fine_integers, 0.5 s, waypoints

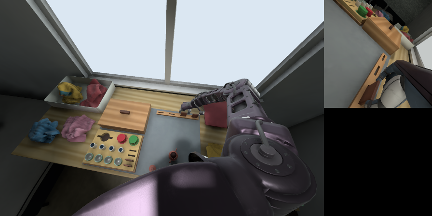R 438 -323 808, 0 0 -100, 49 87 0, 26, tips 13 11 104, 13 64 105, 5 36 61, -8 34 55, -18 33 49. Base. Head -21 57. Camera 116 -28 1510, 50 -19 -84, -35 -94 0
43786,-32335,80835,7983,30367,-46,2619,1281,1122,10447,1314,6361,10512,525,3641,6098,-806,3420,5455,-1810,3314,4941,0,0,0,-3594,10013

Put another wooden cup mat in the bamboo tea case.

43247,-31466,83202,7973,30376,-71,1119,1281,2522,10247,1414,4861,10212,526,3646,5513,-804,3420,5129,-1737,3315,4559,-10,23,3,-3569,10010
